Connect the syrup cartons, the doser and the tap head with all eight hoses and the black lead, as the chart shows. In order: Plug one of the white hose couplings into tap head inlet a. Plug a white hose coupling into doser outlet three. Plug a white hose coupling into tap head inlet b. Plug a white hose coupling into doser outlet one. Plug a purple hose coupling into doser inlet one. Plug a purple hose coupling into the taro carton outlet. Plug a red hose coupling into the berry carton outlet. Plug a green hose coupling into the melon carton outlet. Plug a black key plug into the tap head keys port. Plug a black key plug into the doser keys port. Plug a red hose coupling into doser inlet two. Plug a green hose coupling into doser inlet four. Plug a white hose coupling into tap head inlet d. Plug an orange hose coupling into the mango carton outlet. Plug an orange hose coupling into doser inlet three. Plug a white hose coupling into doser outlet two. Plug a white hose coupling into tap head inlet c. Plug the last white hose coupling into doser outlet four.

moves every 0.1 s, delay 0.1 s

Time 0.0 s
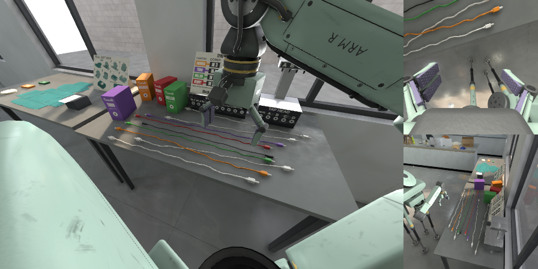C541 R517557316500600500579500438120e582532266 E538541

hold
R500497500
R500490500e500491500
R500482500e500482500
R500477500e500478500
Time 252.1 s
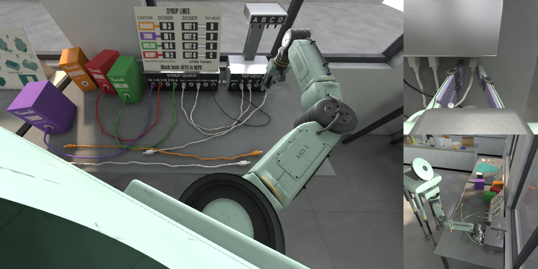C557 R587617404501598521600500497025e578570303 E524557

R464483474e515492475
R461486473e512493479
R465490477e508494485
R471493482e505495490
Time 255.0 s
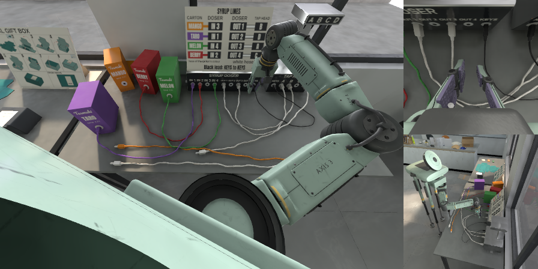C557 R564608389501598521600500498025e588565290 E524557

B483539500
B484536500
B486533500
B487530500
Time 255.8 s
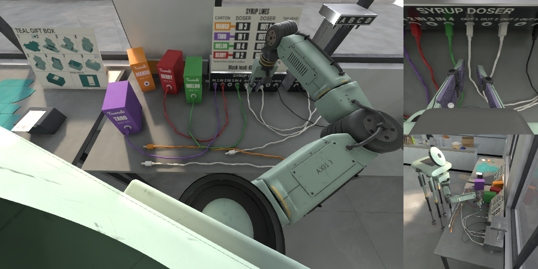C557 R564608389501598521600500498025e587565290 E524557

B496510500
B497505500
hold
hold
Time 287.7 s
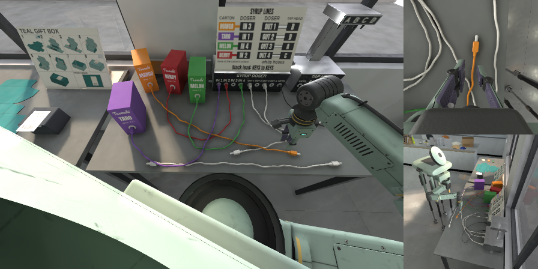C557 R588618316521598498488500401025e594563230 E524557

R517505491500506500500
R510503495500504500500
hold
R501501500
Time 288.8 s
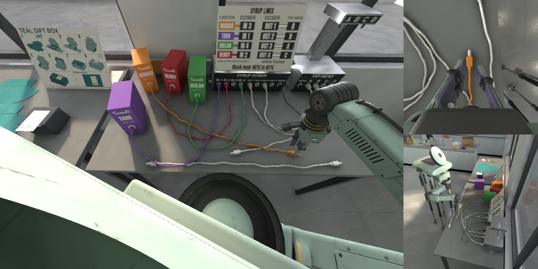C557 R595620312521598495479500402025e593564225 E524557

R501512502500499500500
R500513502
R500513501
R500511500
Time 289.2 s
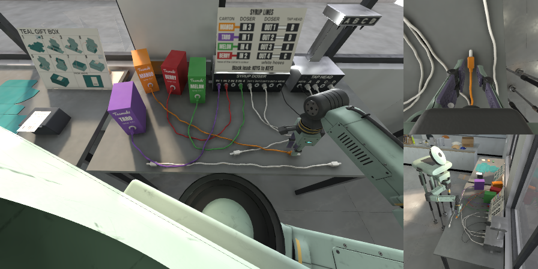C557 R595627313521598495480500402025e594566226 E524557

R500509500
R500508500
R500507500
R500504500
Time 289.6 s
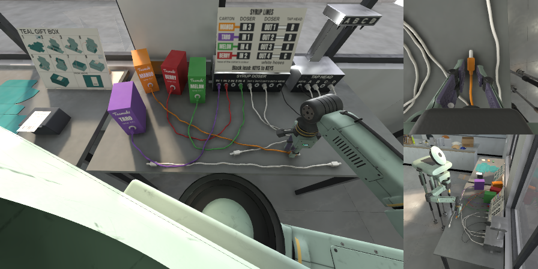C557 R595631313521598495480500402025e594569226 E524557

R500502500
hold
hold
hold
R500500500500500500484
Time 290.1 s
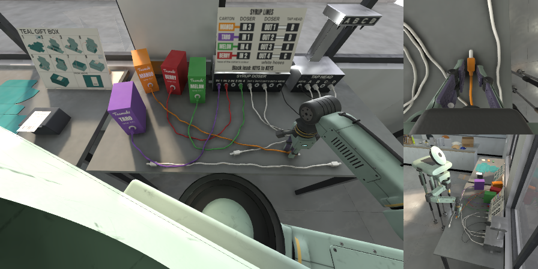C557 R595632313521598495480500402025e594569226 E524557

hold
hold
hold
hold
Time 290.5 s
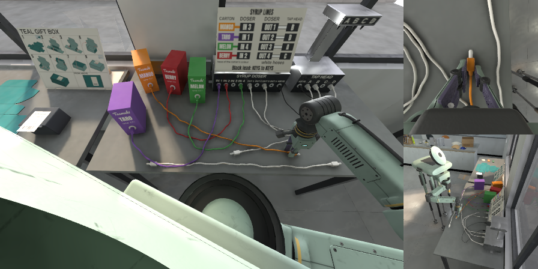C557 R595632313521598495480500402015e594569226 E524557

hold
hold
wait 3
R499494501
R498487504
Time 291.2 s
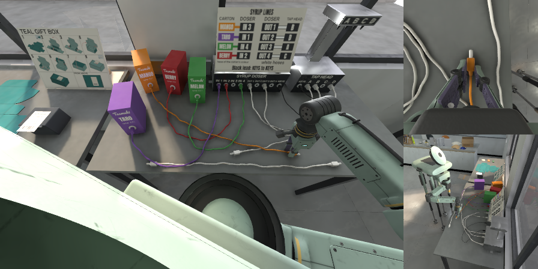C557 R595632313521598495480500402015e594569226 E524557

R492480513500498500500
R487476522500496500500e503484524
R482478529500492500500
R479483534500487500500
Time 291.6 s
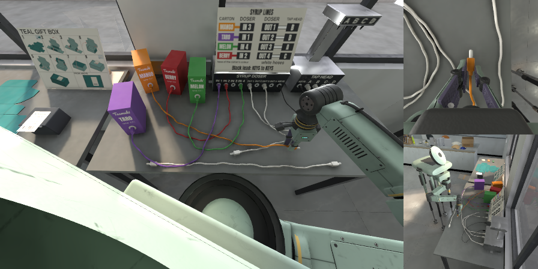C557 R591622320521598496485500401015e595564235 E524557

R478488536500480500500
R477490538500474500500
R476492538501472500500e500497531
R477494537501472500500e499497529
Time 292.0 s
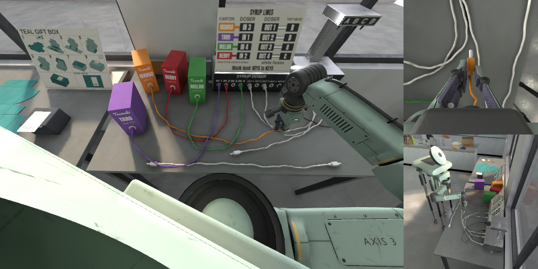C557 R582618334522598502513499401015e596563247 E524557

R478495537501471500500e498500529
R477496538500470501500e497503531
R477497537500471501500e496503530
R477498537501472500500e495503529
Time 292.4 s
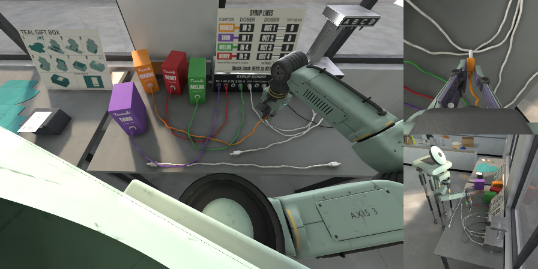C557 R572616351518598511554499416015e595563261 E524557

R478498538501471500500e494504529
R477499539501470500500e492504531
R478499538501472500500
R478500538501472500500
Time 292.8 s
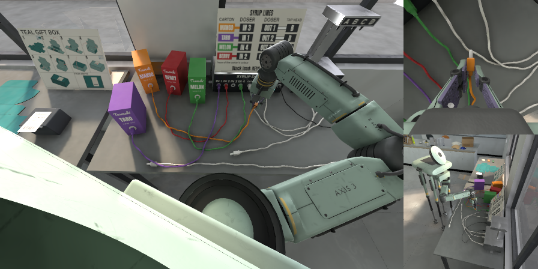C557 R561615370510598519588500453015e591565279 E524557

R479501538501473500500
R479502540501475500500
R480505539501482500500e482504535
R481507537501489500500e481501532
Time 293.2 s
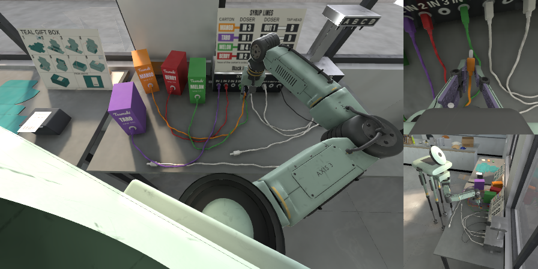C557 R553615385503598521599500486015e586567290 E524557

R485509533501494500500
R489511527
R494511518
R498508509
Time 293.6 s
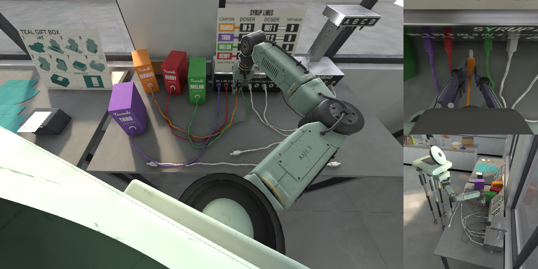C557 R546619400500598521600501498015e578569303 E524557

hold
hold
R500500500
hold
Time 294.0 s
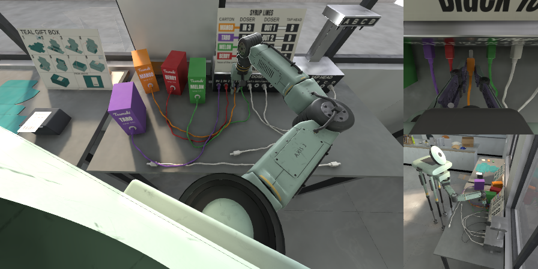C557 R545622402500598522600500497015e577570305 E524557

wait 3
R500500501501500500500
R500501503503499500500
R500501504503499500500
R500501505
